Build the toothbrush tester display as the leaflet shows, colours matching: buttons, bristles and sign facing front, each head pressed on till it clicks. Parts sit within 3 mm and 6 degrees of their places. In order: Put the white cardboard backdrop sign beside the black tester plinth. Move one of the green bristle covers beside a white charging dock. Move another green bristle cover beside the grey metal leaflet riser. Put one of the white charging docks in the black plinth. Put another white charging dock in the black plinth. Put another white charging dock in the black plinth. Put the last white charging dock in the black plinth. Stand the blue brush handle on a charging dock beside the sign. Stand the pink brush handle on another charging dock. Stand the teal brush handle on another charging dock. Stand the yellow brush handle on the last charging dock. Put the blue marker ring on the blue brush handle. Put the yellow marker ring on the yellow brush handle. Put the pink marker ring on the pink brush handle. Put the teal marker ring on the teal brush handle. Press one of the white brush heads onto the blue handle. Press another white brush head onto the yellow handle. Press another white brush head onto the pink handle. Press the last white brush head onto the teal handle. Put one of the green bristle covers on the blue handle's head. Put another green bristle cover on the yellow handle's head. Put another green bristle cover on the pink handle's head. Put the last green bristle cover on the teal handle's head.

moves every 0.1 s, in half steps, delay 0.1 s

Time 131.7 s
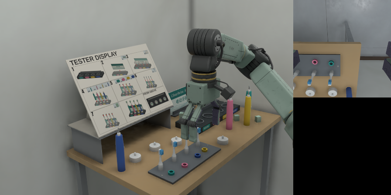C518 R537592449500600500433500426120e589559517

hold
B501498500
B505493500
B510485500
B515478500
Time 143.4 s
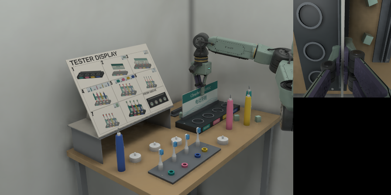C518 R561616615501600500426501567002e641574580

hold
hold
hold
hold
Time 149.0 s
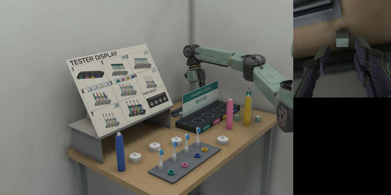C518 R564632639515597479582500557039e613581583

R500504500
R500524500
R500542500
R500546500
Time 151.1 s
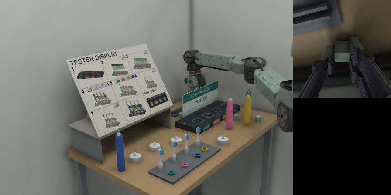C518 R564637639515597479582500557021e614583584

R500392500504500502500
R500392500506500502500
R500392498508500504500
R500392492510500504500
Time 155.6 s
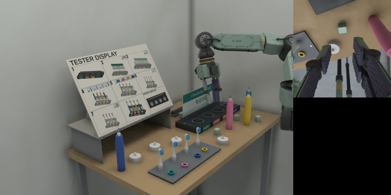C518 R565607568512596475590500544034e646560573

R454482572494538498500
R455488570494538498500
R454488572494540500500
R454490572494538500500
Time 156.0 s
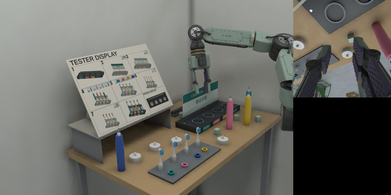C518 R556602582506594467598500519034e636559575

R454490574494538500500
R454496572494538500500
R453502570496538500500
R453522570496538500500
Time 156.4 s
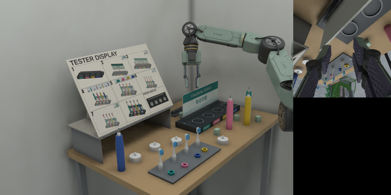C518 R547600597497592462600500493034e625562577

R457548566496536502500
R467578554496528502500
R482598533498516502500
R491604512500508500500
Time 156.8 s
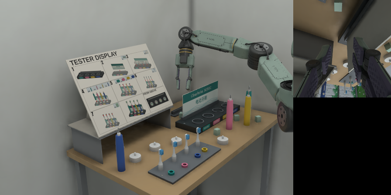C518 R538608610487591460595500469034e616569580

R498600504
R498580502
R500560502
R500534500
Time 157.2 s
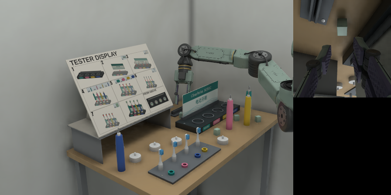C518 R537627612486591460594499466034e618578583

hold
hold
hold
R500500500
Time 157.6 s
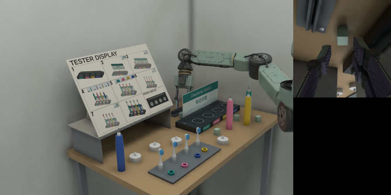C518 R537632612486591460594500466034e619580584

R500504500500500500496
R500520498
R500538498
R500542498
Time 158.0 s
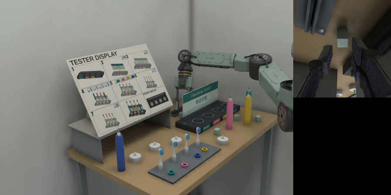C518 R537634612486591460594500466030e619580584

R500534500
R500516500
R500506500
hold
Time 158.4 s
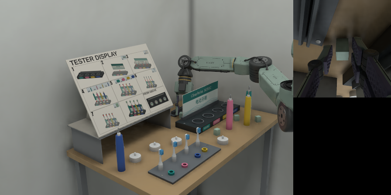C518 R537640612486591460594500466030e620583584

hold
R500500500500500502470
hold
R500500500500500500500
hold
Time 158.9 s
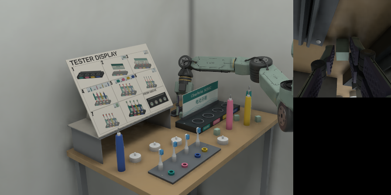C518 R537640612485591460594501466020e621583584

hold
hold
R500486500
R500460500
